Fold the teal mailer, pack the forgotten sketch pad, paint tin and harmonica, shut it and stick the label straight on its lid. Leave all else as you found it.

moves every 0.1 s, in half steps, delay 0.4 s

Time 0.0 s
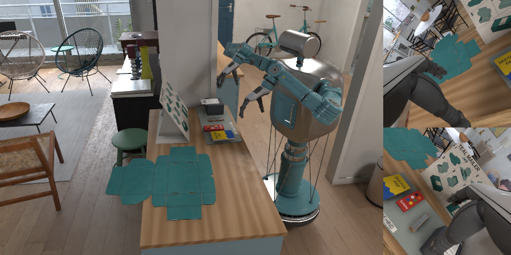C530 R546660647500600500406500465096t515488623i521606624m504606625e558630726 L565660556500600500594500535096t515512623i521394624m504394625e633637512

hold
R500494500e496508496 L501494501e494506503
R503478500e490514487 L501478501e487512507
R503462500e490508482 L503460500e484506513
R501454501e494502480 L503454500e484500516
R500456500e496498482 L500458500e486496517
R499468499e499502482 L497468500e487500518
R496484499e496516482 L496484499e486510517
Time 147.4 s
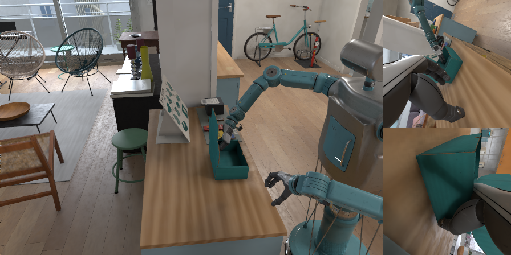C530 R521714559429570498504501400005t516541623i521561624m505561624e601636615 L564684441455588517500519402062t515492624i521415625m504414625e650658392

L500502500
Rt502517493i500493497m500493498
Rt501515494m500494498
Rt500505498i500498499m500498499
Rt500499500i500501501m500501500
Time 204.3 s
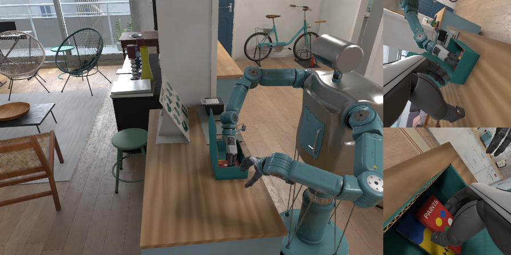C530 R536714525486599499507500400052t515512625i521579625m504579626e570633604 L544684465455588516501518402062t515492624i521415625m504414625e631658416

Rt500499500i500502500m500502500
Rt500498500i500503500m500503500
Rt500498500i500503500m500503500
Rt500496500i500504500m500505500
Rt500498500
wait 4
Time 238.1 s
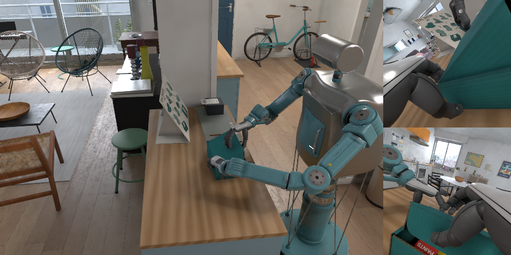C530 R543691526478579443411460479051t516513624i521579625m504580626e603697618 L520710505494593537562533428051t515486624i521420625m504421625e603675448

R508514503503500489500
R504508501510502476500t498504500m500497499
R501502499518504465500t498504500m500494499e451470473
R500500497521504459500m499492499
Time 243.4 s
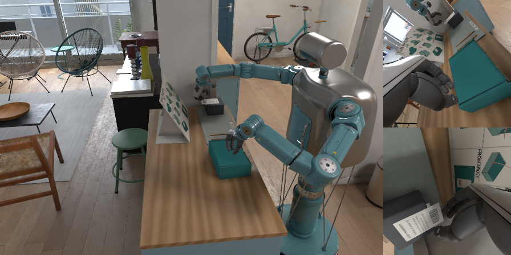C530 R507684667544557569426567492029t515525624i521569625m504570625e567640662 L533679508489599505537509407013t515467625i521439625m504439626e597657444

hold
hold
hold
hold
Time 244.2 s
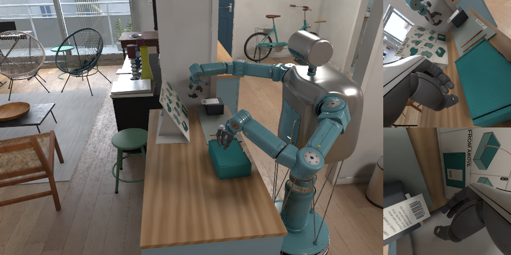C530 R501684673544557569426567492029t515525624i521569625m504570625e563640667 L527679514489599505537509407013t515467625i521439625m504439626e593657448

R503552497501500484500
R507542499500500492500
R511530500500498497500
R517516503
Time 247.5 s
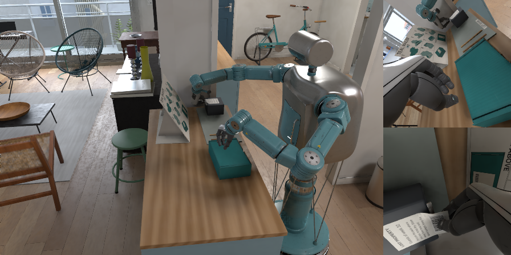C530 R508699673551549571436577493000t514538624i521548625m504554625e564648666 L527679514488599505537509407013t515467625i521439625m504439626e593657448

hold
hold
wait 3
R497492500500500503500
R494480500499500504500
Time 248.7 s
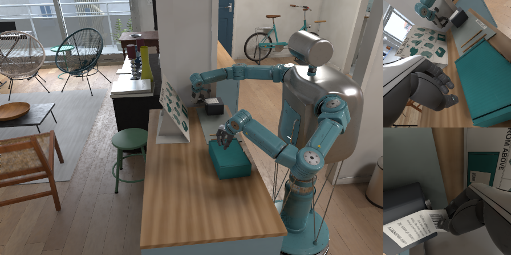C530 R507695673550551570434575493000t515539624i521549625m505552625e564646667 L527679514489599505537509407013t515467625i521439625m504439626e593657448

R475440497500500508500
R473438496500500508500e487462484
R476442499500500508500e489464486
R484464499
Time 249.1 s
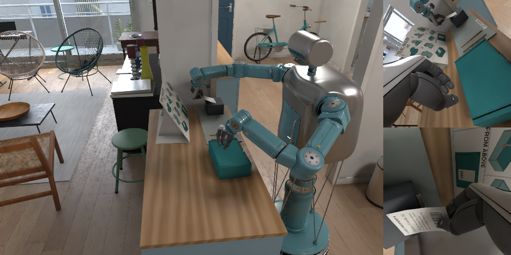C530 R504686673547554570430571492000t516539624i522549625m505553624e563642667 L527679514489599505537509407013t515467625i521439625m504439626e593657448

hold
R500500500
hold
hold
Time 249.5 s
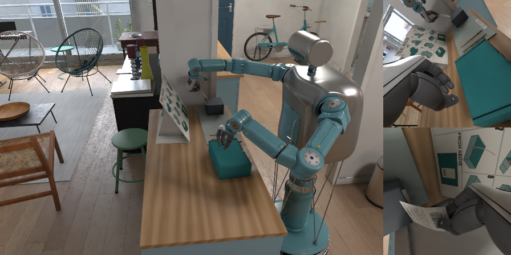C530 R499675672544557570426567492000t516539624i522549625m505553624e561636664 L527678513488599505537509407013t515467625i521439625m504439626e593657448

hold
R514498463501474499500
R528496424503448494500
R537494410504440493500t502511496
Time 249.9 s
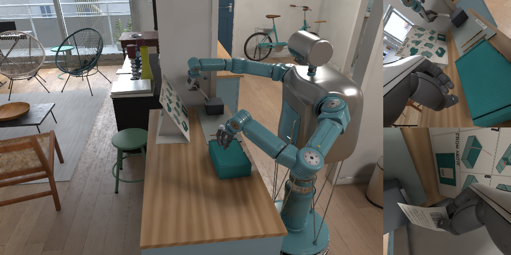C530 R499674672544557570426567492000t516539624i522549625m505553624e561636664 L527679514489599505537509407013t515467625i521439625m504439626e593657448

R537494410504440493500t502513496i499492497m500497499
R537494412503440494500t502515495m500496499
R537494412503440494500i498491496
R535494414504440493500m500496498
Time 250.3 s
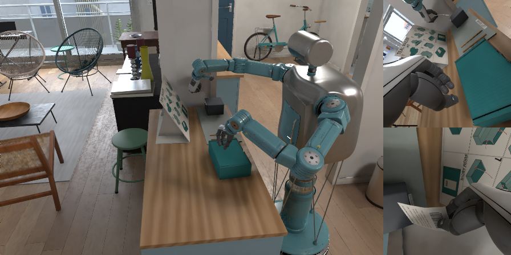C530 R503674660522554581433569472000t516539624i522549625m505553624e564637668 L527678514489599505537509407013t515467625i521439625m504439626e593657448

R535496414506440494500e496492493
R535498414504440496500
R535498417504440496500
R534500418506440497500
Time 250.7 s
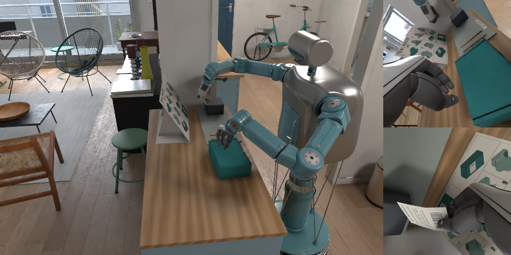C530 R509672641486551585455573448000t515540624i521549625m504553624e565637669 L527679514489599505537509407013t515467625i521439625m504439626e593657448

R533502419507440499500
R534502421507440499500t502510496i500494497m500498499
R534504421506440500500t502511496i500493497
R533504419506440500500t502510497
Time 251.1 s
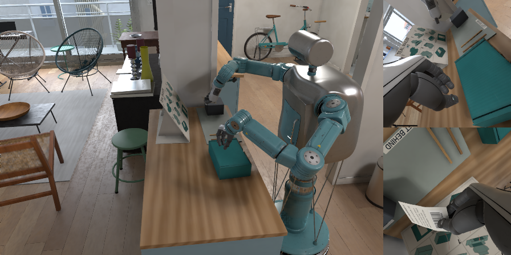C530 R515672622450548572483576437000t515540624i521549625m504552624e564637667 L527679514489599505537509407013t515467625i521439625m504439626e593656448

R531506421506440500500
R530506422507440501500t502513495i498492497m500497498e487496479
R531508424506440503500t502514495i498491497e489496477
R530508422506440503500t502515494i498490496m500496498
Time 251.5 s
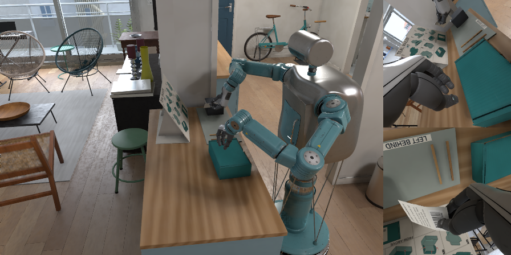C530 R522672603423545545512579440000t515540624i522550625m504553624e561637663 L527679514489599505537509407013t515467625i521439625m504439626e593656448

R528510424506440503500 L499504507
R527512422504440504500 L494526540
R525514424501440504500 L489544571
R524514425501440504500 L491532557
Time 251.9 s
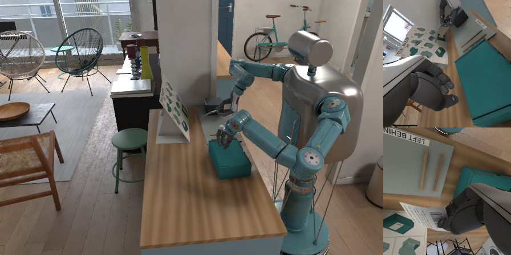C530 R528674585410542509534583455000t515540624i521550625m504553624e558637658 L527678514489599505537509407013t515467625i521439625m504439626e593657448

R525514424503440506500 L497512520
R525514421501438507500t502510497i500493498m500498500
R523516421501438507500
R521516422503440506500m500498499
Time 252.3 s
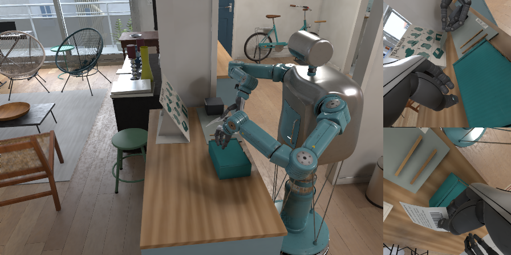C530 R533676567414540469547585476000t515540624i520549625m504552624e556639653 L525685524489599505537509407013t515467625i521439625m504439626e588660453

R520514426503444506500t502513495i499492496m500497498
R513508453501464504500t502511496i499493497
Rt502510496
R500500500t502510497m501498499
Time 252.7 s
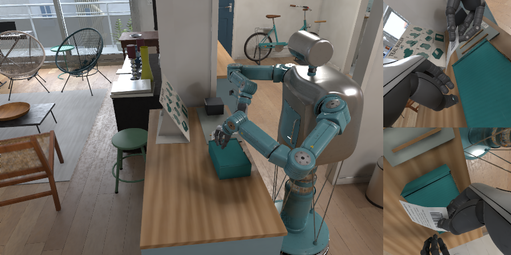C530 R539680548434537435549587500000t515540624i521550625m504553625e554641646 L526685524489599505537509407013t515467625i521439625m504439626e589660453

hold
R500502500 L500500500
R500516500
R501530501
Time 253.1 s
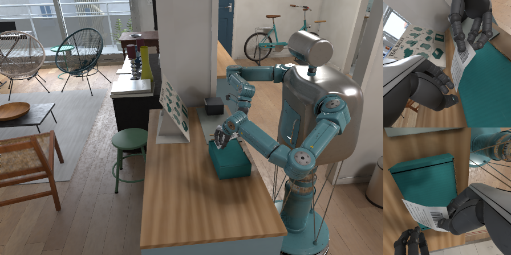C530 R541681541445536425546588508000t515540624i521550625m504553624e553642643 L526685524489599505537509407013t515467625i521439625m504439626e589660453

R501534501
R501532501 L499502504
R504528501 L496516533
R504522501500502497500 L493532561
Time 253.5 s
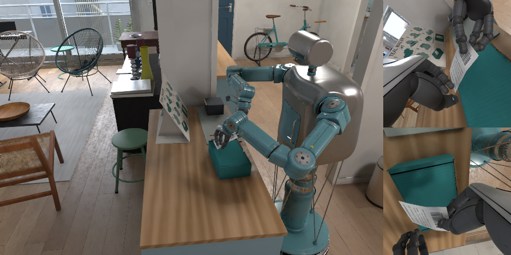C530 R542684541444536425546588508000t515540624i521550625m505553624e553644643 L526685524489599505537509407013t515467625i521439625m504439626e589660453

R507520501500500494500 L490540569
R508520503501500493500 L491540559
R510520501501500490500 L496536541
R510520501501500490500 L497534523
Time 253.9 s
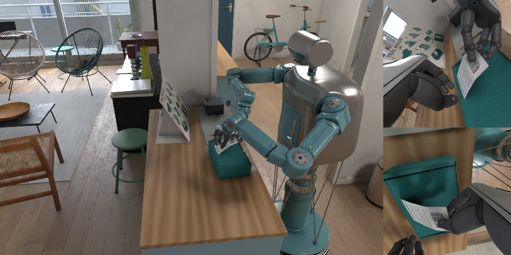C530 R542690542444537425547588508000t515540624i521550625m505553624e554648643 L525688531489599505537509407013t515467625i521439625m504439626e586662457

R506512500501500493500 L499528510
L499524504
L500520503
L501522501
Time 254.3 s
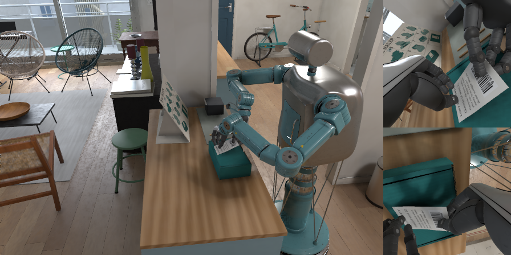C530 R544695542447541426553585509000t515540624i521550625m505553624e554650643 L523697540489599505537509407013t515467625i521439625m504439626e583667463

L500522500
Rt501512496i499491497m500497499 Lt501501500
Rt501514495i499490496
Ri499489495m500496498
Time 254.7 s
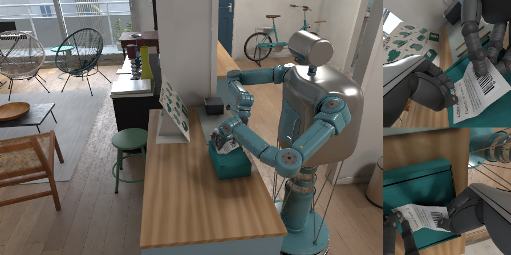C530 R545695542447542426554584509000t515540624i521550625m505553624e554650643 L523699541488599505537510408013t515467624i521439625m504439626e583668464

Rt501511496i500492497m500497499
Rt501504499i500497499m500499500
Rt500499500i500501500m500501500 Lt501502501
Rt500498500i499501500m500502500
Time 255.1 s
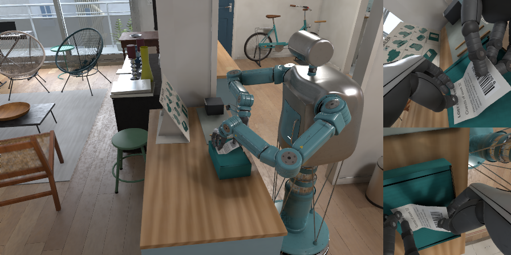C530 R545695542447542426554584509000t515540624i520550625m504552624e554650643 L523699541488599505537509408013t515467624i521439625m504439626e583668464

Rt500498500i500502500m500503500
Rt500498500i500503500m500503500
Rt500495500i500507500m500506500
Rt500494500i500512499m500507500 Lt501502502
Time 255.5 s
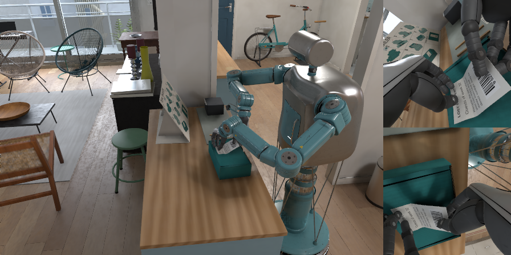C530 R545695542447542426554584509000t515538625i520551626m504553624e554650643 L523699541488599505537509408013t515467624i521439625m504439626e583668464

Ri500512499m500505501
Ri500509499
Ri501501500m500501501
Ri501497501
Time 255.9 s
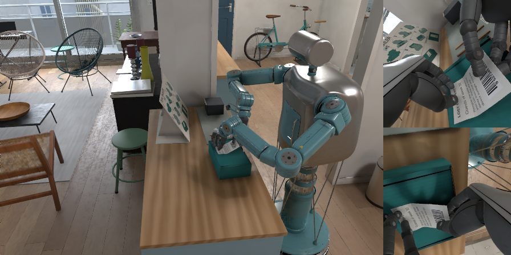C530 R545695542447542426554584509011t515534625i521559626m504560625e554650643 L523699541488599505537509408013t515467624i521439625m504439626e583668464

Ri500496501 Lt501503500
Ri500497500
Rm499500500
hold
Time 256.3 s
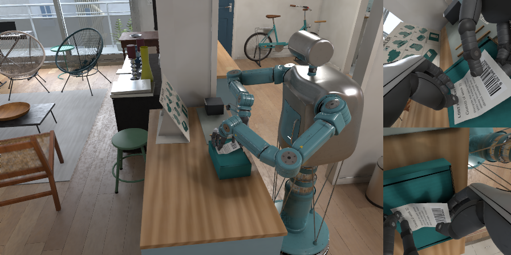C530 R545695542447542426554584509017t515531624i521565625m504562626e554650643 L523699541488599505537509407013t515467625i521439625m504439626e583668464

hold
R497502500m500501499
hold
R497502500
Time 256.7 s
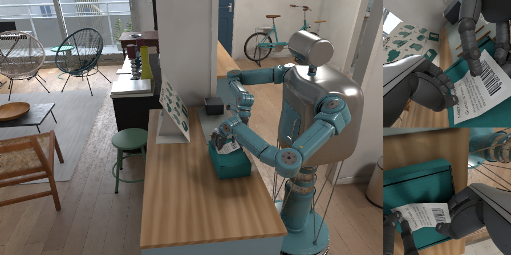C530 R545695542447542426554584509016t515531625i521562625m504562626e554650643 L523699541488599505537509407014t515468624i521439625m504439626e583668464

R497502500m500499500
hold
hold
hold
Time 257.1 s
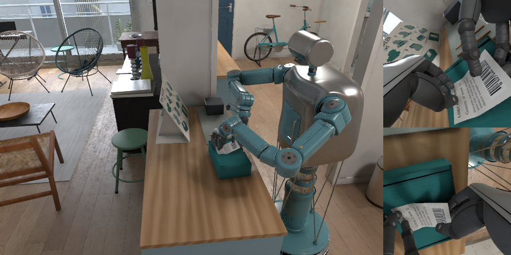C530 R545695542447542426554584509017t515531625i521562625m504564625e554650643 L523699541488599505537509407014t515468624i521439625m504439626e583668464

Rm501500500
R503500500
R511500503
R520500503 Lt501503502
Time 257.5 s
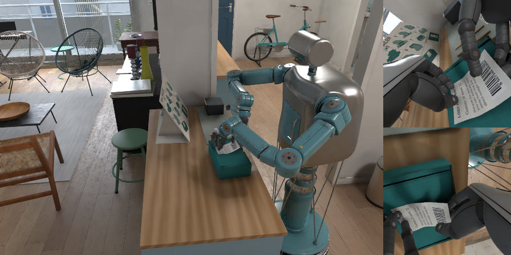C530 R545695542447542426554584509016t515531625i521562625m504562625e554650643 L523699541488599505537509407014t515468624i521439625m504439626e583668464

R527500504
R533498504m499498499
R523498506 Lt500503501
R506498520508494503500
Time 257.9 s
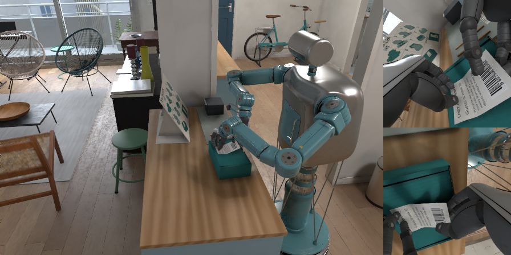C530 R546695542447542426553584509017t515531625i521562625m505564626e554650643 L523699541488599505537509407014t516468624i521439625m504439626e583668464

R483492545527486510500
R465486558537480514500 Lt500504500
R452490557535480513500
R443498545531484511500
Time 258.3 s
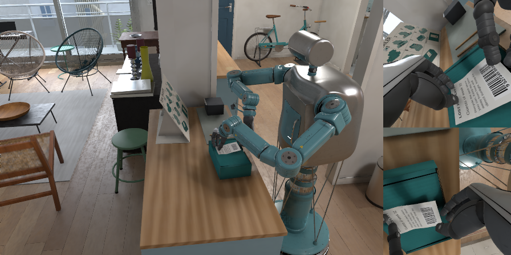C530 R551695545448543426553584512016t515531625i521562625m504562625e554650644 L523699541488599505537509408013t515467625i521439625m504439626e583668464

R439504535525488508500e499468496
R448510524520490506500
R463514514513494504500
R482520507
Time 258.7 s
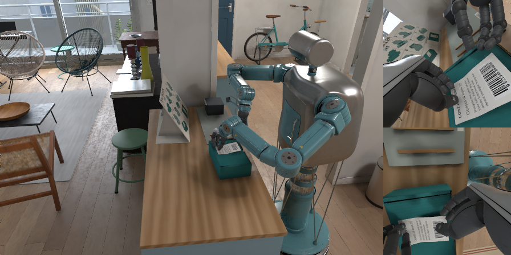C530 R542693556453556432541582540016t515531625i521562625m504562625e554639647 L523699541488599505537509407014t515468624i521439625m504439626e583668464

R493524501501500501500
R497520500m500501500
R497516500
Rm500508503
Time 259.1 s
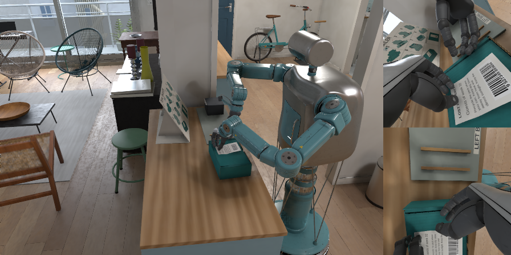C530 R535696560455561435536579550016t515531625i521562625m504562625e554637646 L523699541488599505537509407014t515468624i521439625m504439626e583668464

Rm500510503
R496510499500500500500m500512504
Rm500513504 Lt501504502
Rm500514505
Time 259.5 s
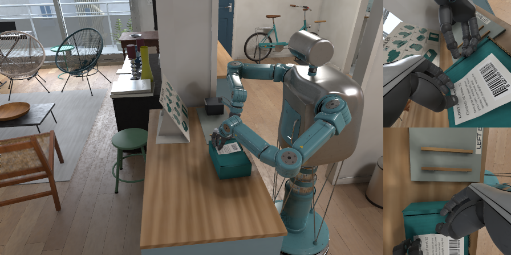C530 R535697561455561435536579550012t515531625i521562625m504555623e554638646 L523699541488599505537509407014t515468624i521439625m504439626e583668464

Rm500515505 L497520497
Rm500516505 L490520496
Rm500517505 L497518497t501504501
L514520500
Rm499518504 L531520503
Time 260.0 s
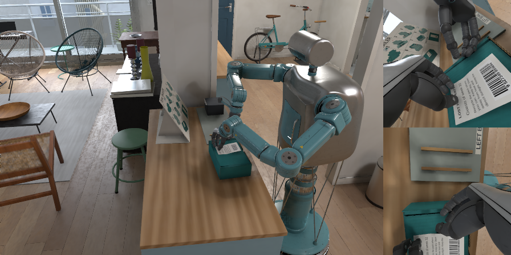C530 R535697560455562435536579550013t515531625i521562625m504557624e554638646 L523699541488599505537509407013t515467625i521439625m504439626e583668464

Rm499518504 L540518506
Rm499519504 L541516507
Rm500519505 L541516507t507506502
Rm500520505 L540516506t508506502e516504484
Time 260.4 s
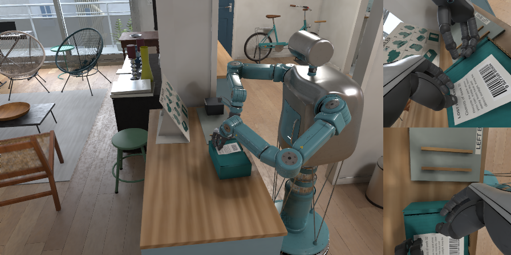C530 R535697560455562435536579550014t515531625i521562625m504558624e554638646 L526699541488599505537509407012t511466624i521439625m504439626e584669463

L542516506t510507502
Rm500520504 L542516506t511507502
Rm500521504 L542514506t510507501
L541514507t510507501
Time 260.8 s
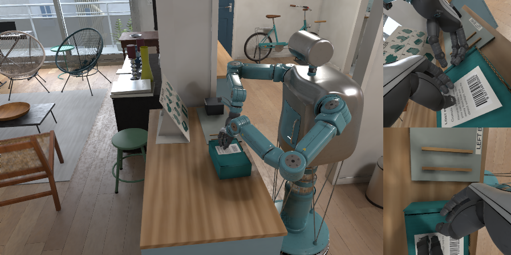C530 R535697560455562435536579550014t515531625i521562625m504559625e554638646 L534699543487599505537510407012t510466624i521439625m504439626e587669460

Rm500521504 L541514507
Rm500522504 L533508504
L520496503
L508484500t503504501
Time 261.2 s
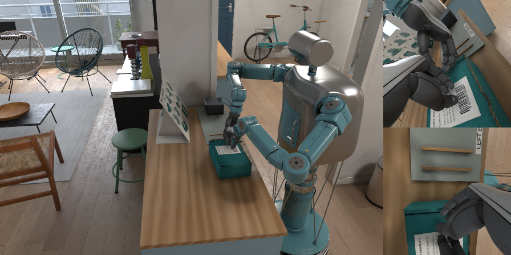C530 R535696560455562435536579550015t515531625i521562625m504560625e554638646 L542699544487599505537510407014t516468624i521439625m504439626e589670458

L500474500t497499500
Rm499522505 L497478500t494496499
Rm499522505 L497490500t494495499
Rm499523505
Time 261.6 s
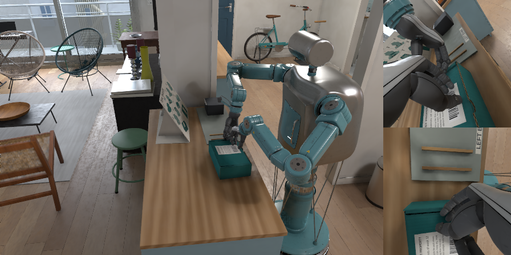C530 R534696560455562435536579550015t515531625i521562625m504561625e554638646 L547698545488599505537509407019t522473625i521439625m504439626e590670457

hold
Rm500522504
hold
hold
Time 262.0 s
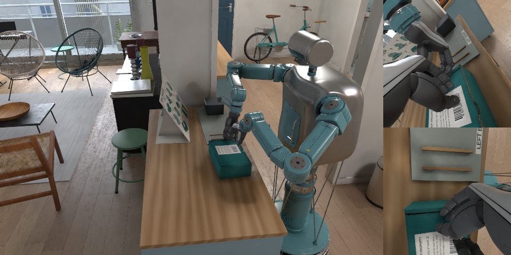C530 R534696560455562435536579550016t515531625i521562625m504562626e554638646 L547695545488599505537509407014t515468624i521439625m504439626e589669457

L497502500
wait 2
R499498501t500497500i500502500m500524503 L497464472t500503500i500497500m500497500
R496476510t500492500i500508500m500531501 L497432441t500509500i500491500m500491500
R490460547t500487500i500513500m500534498 L500436418t500514500i500486500m500486500
R483454588t500484500i500516500m501530494 L506460407t500516500i500484500m500484500
R476450606t500485500i500514500m501510497 L507474397t500515500i500486500m500486500
R476454598m500490500 L506478390i500491500
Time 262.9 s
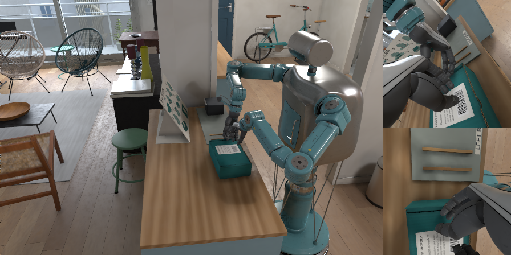C530 R534694561455562436536578550028t515528625i521565625m504577628e554636646 L546688539488599505537509408021t515471624i521435625m504435625e591664453

R486472559m499483502 L506480387
Rm499487501 L506482395
R499502501 L503488435m500499500
R499502499m500497500
